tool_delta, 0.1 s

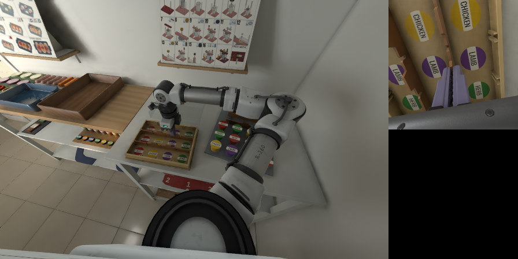R -103 483 398, 0 100 0, 19 0 98, 4. Base. Camera 534, 0 76 65, 100 0 0

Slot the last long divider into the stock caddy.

R500500500500500500514
